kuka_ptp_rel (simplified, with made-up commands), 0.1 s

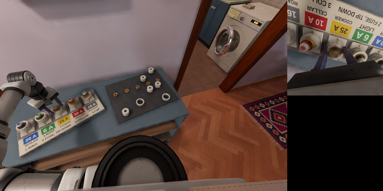R joints -94 88 92 83 92 88 127, 598 461 869, -1 0 -100, -89 45 1, 50. Torso joints 642. Base. Camera 244 -5 1424, 60 -4 -80, -6 -100 0

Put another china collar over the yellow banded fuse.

GRIP(64.6)
